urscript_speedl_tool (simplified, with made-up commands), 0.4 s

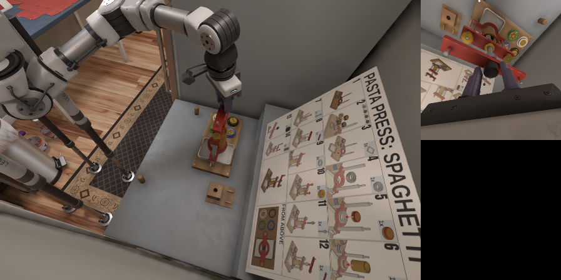R 67 425 408, 17 98 8, -46 0 89, 37. Camera 753, 5 84 54, 100 -6 0

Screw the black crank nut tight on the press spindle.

speedl(in_tool([-0.001, 0.001, -0.001, -0.14, 0.38, -1.48]), a=5)
rq_move(170)
